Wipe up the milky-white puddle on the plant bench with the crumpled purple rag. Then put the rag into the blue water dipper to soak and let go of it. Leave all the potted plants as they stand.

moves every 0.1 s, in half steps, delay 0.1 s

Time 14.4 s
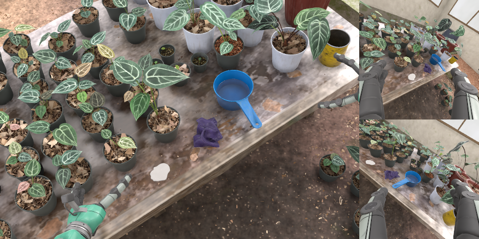C557 R590752439428541556538456582126t500425646i512574647m488574647e680680377 L432746359515539591592461501126t500575645i512426647m488426647e449677257

hold
R485512501498500501500t500506500i500494500m500494500
R465526501494500500500t500512500i500489500m500489500
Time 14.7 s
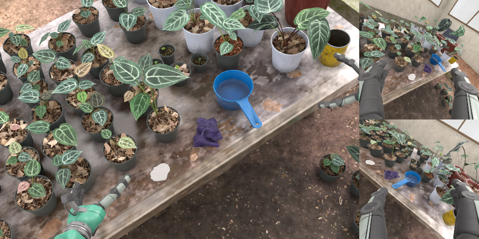C557 R590753439428541556538456582126t500425646i512573647m488573647e680680377 L432746359515539591592461501126t500575645i512426647m488426647e449677257

R446540503492502501500t500511500i500489500m500489500
R432552506490502501500t500509499i500490499m500490499e420516545
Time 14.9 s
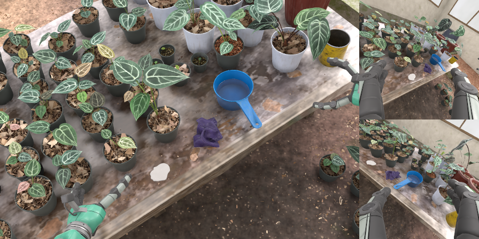C557 R585756439427542554538459583114t500434646i512565647m488565647e676681380 L432746359515539591592461501126t500575645i512426647m488426647e449677257

R424558506487502500500t500507500i500489500m500489500e416526545
R422558505487502500500t500506500i500489500m500489500e411528542
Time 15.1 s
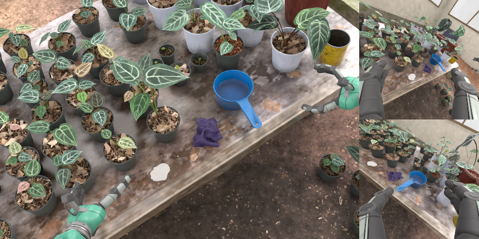C557 R575764440427545552539464585100t500440646i512557647m488557647e663684388 L432746359515539591592461501126t500575645i512426647m488426647e449677257

R420560506487502500500t500506500i500495500m500495500e408530539
R420560506487502500500t500506500i500496500m500496500e408534535
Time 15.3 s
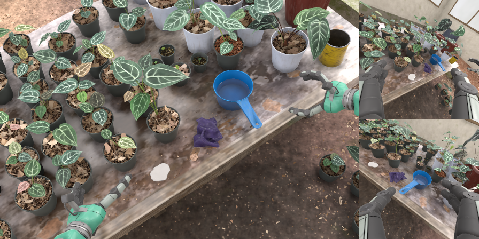C557 R566771441428548550539469587091t500444646i512552647m488552647e653688392 L432746359515539591592461501126t500575645i512426647m488426647e449677257

R420560506487502500500t500499500i500497500m500497500e408538528
R420562507487504500500t500510501i500488500m500488500e411542523
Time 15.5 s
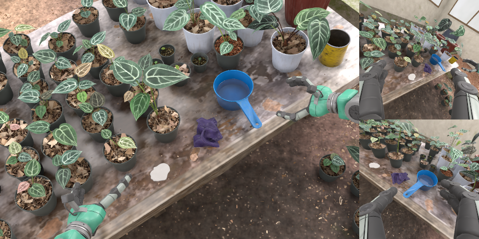C557 R559776441428549548539472588088t500446646i512551647m488551647e648690394 L432746359515539591592461501126t500575645i512426647m488426647e449677257

R420560507487504500500t500502500i500499500m500499500
R420558506487502500500t500506500i500497500m500497500
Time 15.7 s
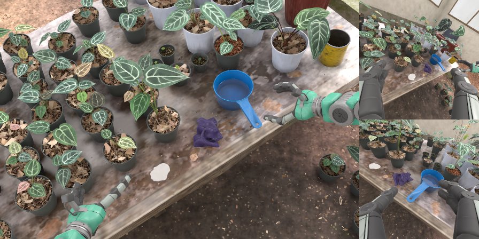C557 R548785442428552546540478589077t500450646i512545647m488545647e634697398 L432746359515539591592461501126t500575645i512426647m488426647e449677257

R420560506487502500500t500499499i500505500m500505500
R418560506487504500500
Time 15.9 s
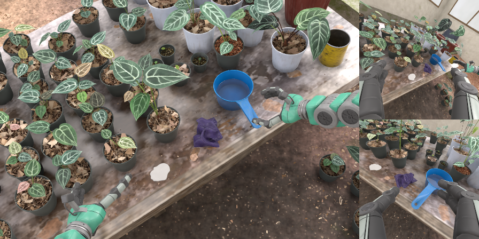C557 R542790442428554544540481590078t500451646i512546647m488546647e629700398 L432746359515539591592461501126t500575645i512426647m488426647e449677257

R419560510487504500500
R421562509487504500500
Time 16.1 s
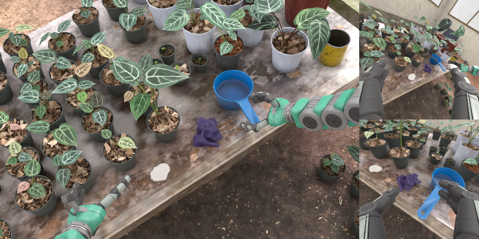C557 R530798443428557541541487590082t500450646i512549647m488549647e611706400 L432746359515539591592461501126t500575645i512426647m488426647e449677257

R423558509490504501500
R425556508490504501500
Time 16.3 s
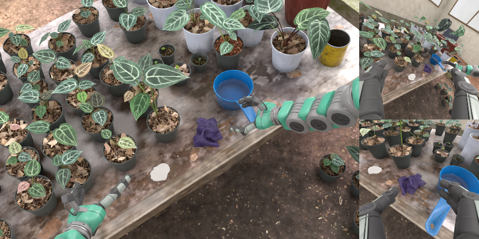C557 R524803444428558539541491591083t500450646i512549647m488549647e605708400 L432746359515539591592461501126t500575645i512426647m488426647e449677257

R429550507490504501500
R439546507491502499500
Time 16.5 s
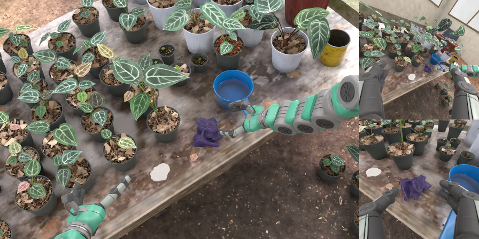C557 R514811444428559537543496590083t500450646i512549647m488549647e588715400 L432746359515539591592461501126t500575645i512426647m488426647e449677257

R449536506494502500500
R460532505494502500500
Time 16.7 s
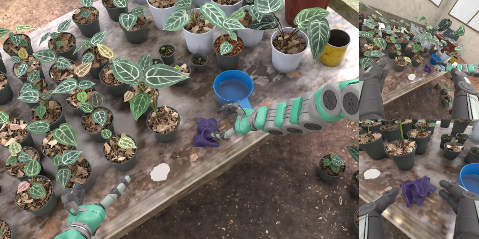C557 R508815445429561535543498590083t500450646i512549647m488549647e581718399 L432746359515539591592461501126t500575645i512426647m488426647e449677257

R472518505496502501500
R490508501
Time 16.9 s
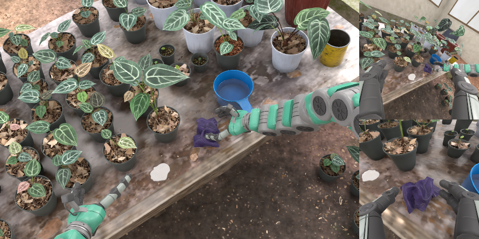C557 R504818445428561534543500590083t500450646i512549647m488549647e577721399 L432746359515539591592461501126t500575645i512426647m488426647e449677257

hold
R500502500
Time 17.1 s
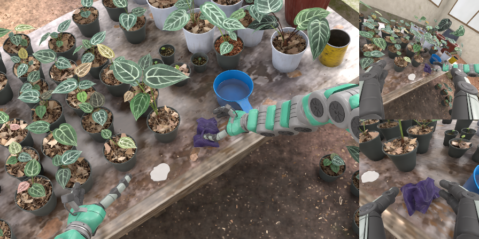C557 R504818445428561534543500590083t500450646i512549647m488549647e577721399 L432746359515539591592461501126t500575645i512426647m488426647e449677257

Rt500502500
R494516502t500506500i500496500m500496500
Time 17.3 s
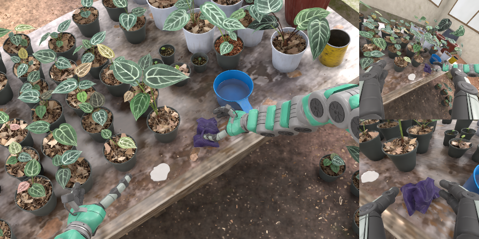C557 R504818445428561534543500590082t500450646i512549647m488549647e577721399 L432746359515539591592461501126t500575645i512426647m488426647e449677257

R485538507
R481550513i500496500m500496500
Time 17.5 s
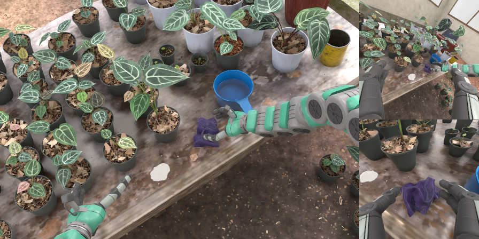C557 R503821446428561534543500590078t500453646i512548647m488548647e576722399 L432746359515539591592461501126t500575645i512426647m488426647e449677257

R477550514i500495500m500495500
R481544513500502500500
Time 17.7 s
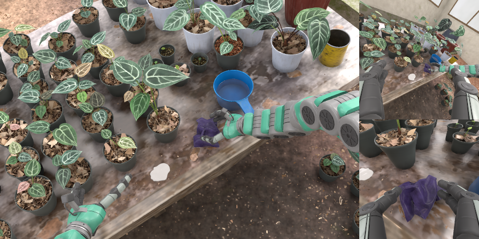C557 R501826447428561534543500590073t500455646i512546647m488546647e573728399 L432746359515539591592461501126t500575645i512426647m488426647e449677257

R486536509t500501500i500495500m500495500
R489520506t500504500i500495500m500495500
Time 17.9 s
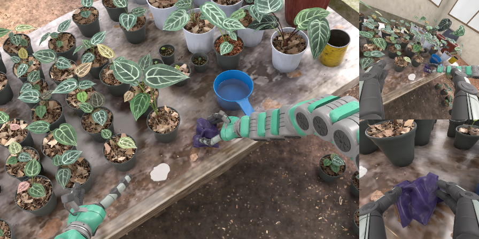C557 R499831448429562534544501590070t500455646i512543647m488543647e570734399 L432746359515539591592461501126t500575645i512426647m488426647e449677257

Rt500505500i500495500m500495500
R500504500t500505500i500495500m500495500
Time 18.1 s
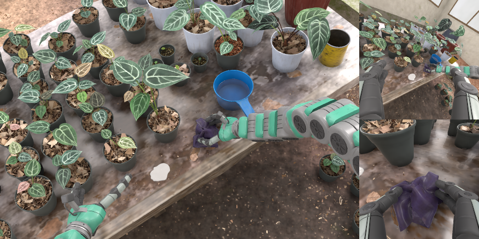C557 R498833449429561535544500590064t500458646i512539647m488540647e569736399 L432746359515539591592461501126t500575645i512426647m488426647e449677257

Rt500505500i500495500m500495500
Rt500505500i500495500m500495500
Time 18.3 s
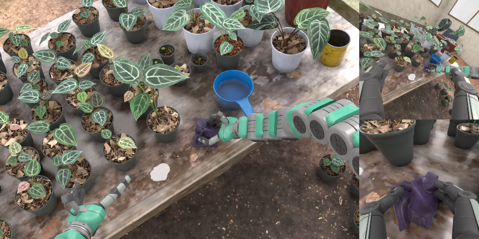C557 R498833449429561535544500590059t500461646i512536647m488538647e569737399 L432746359515539591592461501126t500575645i512426647m488426647e449677257

Rt500505500i500495500m500495500
Rt500505500i500495500m500495500
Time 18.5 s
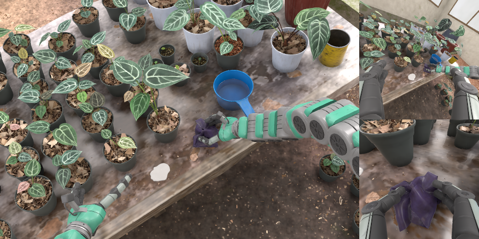C557 R498833449429561535544500590054t500464646i512534647m488537647e569737398 L432746359515539591592461501126t500575645i512426647m488426647e449677257

Rt500505500i500494500m500495500
Rt500505500i500494500m500495500
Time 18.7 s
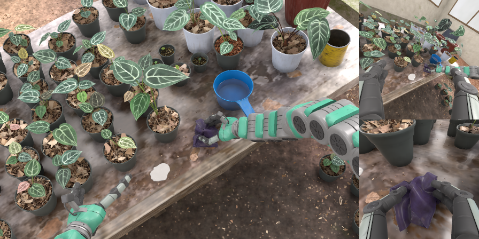C557 R498833449429561535544500590049t500467646i512531647m488535647e569737398 L432746359515539591592461501126t500575645i512426647m488426647e449677257

Rt500505500i500494500m500495500
Rt500505500i500494500m500495500
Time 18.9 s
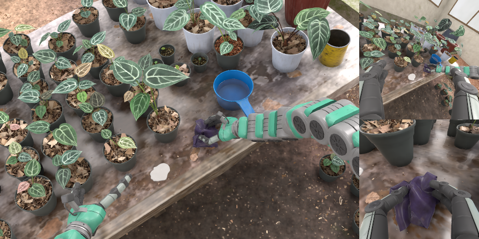C557 R498833449429561535544500590043t500470646i512527647m488534647e569737398 L432746359515539591592461501126t500575645i512426647m488426647e449677257

Rt500505500i500494500m500495500
Rt500505500i500494500m500495500
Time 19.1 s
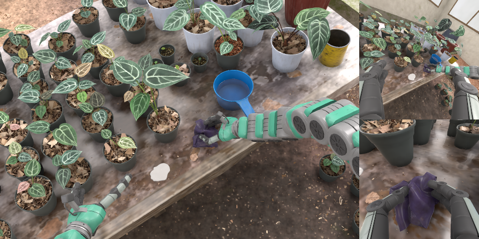C557 R498833449429561535544500590039t500472646i512524647m488533647e569737398 L432746359515539591592461501126t500575645i512426647m488426647e449677257

Rt500505500i500494500m500494500
Rt500505500i500494500
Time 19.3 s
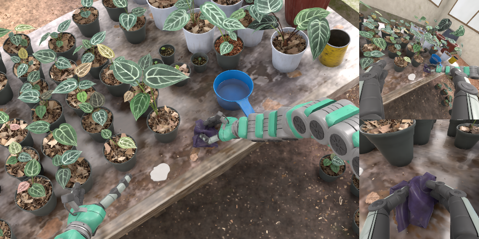C557 R498833449429561535544500590033t500475646i512521647m488531647e569737398 L432746359515539591592461501126t500575645i512426647m488426647e449677257

Rt500505500i500494500m500494500
Rt500505500i500494500m500494500
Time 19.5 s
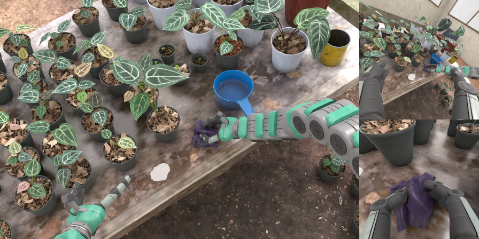C557 R498833449429561535544500590026t500479646i512516647m488528647e569737398 L432746359515539591592461501126t500575645i512426647m488426647e449677257

Rt500505500i500494500m500494500
Rt500505500i500494500m500494500
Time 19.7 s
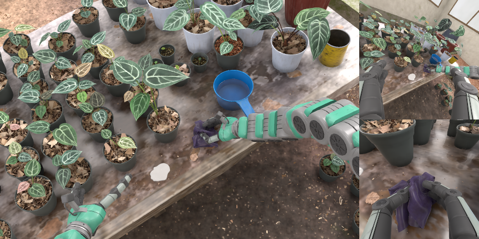C557 R498833449429561535544500590022t500481646i512514647m488526647e569737398 L432746359515539591592461501126t500575645i512426647m488426647e449677257

Rt500505500i500494500m500494500
Rt500505500i500494500m500493500
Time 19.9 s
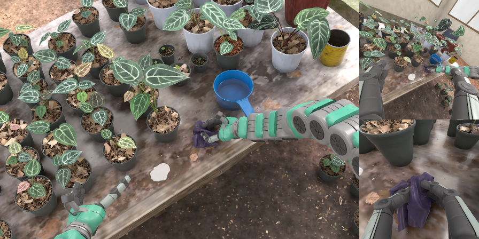C557 R498833449429561535544500590015t500485646i512510647m488523647e569737398 L432746359515539591592461501126t500575645i512426647m488426647e449677257

Rt500505500i500494500m500493500
Rt500505500i500494499m500493499
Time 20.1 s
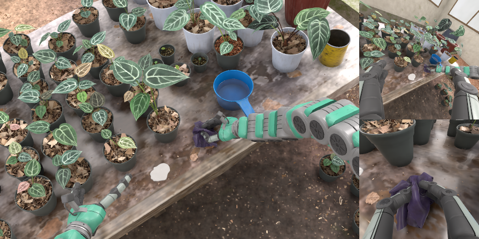C557 R498833449429561535544500590009t500488646i512506647m488521648e569737398 L432746359515539591592461501126t500575645i512426647m488426647e449677257

Rt500506500i500494499m500493499
Rt500506499m500493499
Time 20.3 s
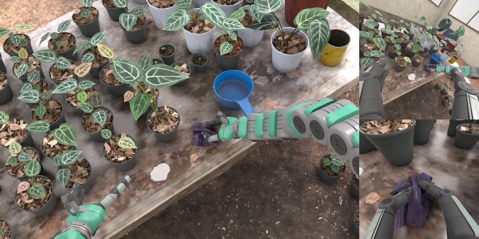C557 R498833449429561535544500590004t500490646i512504647m488518647e569737398 L432746359515539591592461501126t500575645i512426647m488426647e449677257

Rt500506499m500494499
Rt500505499m500494500
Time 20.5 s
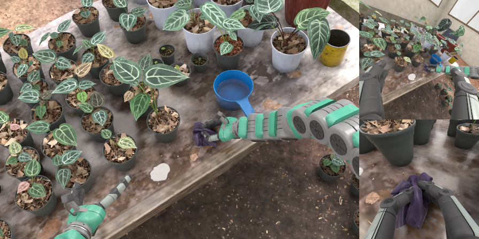C557 R498833449429561535544500590002t500491646i512504648m488515647e569737398 L432746359515539591592461501126t500575645i512426647m488426647e449677257

Rt500502499i500497499m500494500
Rm500494500
